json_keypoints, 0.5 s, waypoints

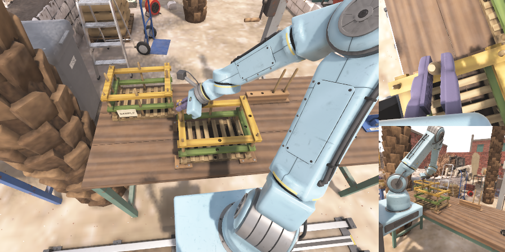R 458 167 263, 14 75 -64, 98 -17 1, 10. Base. Head -6 54. Camera 12 177 756, 58 -6 -81, -10 -100 0
{"arm": {"points": [441.2, 76.2, 339.9, 443.0, 169.3, 262.8, 472.5, 164.1, 263.0]}, "base": [0.0, 0.0, 0.000], "head": [-0.100, 0.950]}

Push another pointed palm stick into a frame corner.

{"arm": {"points": [441.7, 76.1, 283.2, 448.3, 168.3, 206.0, 468.0, 164.8, 206.1]}, "base": [0.0, 0.2, 0.000], "head": [-0.103, 0.949]}
